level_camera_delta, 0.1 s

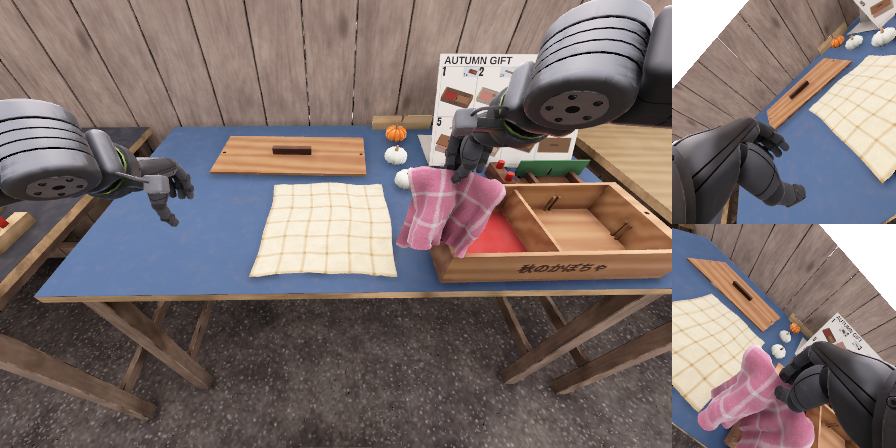R 178 246 335, 0 100 1, -3 -1 100, 0, tips 12 38 102, 17 49 105, 3 50 105, -11 45 102, -23 46 92. L -253 300 331, 0 100 9, 1 9 -100, 46, tips 12 -10 104, 18 -68 106, 3 -68 105, -11 -69 102, -23 -70 92. Base. Head 0 46. Camera 482, 0 72 70, 100 0 0

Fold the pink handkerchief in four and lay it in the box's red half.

R524500480499500500500t502510496i500491497m500497499r500500500l500500500 L500500500500500500501t500500500i500500500m500500500r500500500l500500500 B500500500
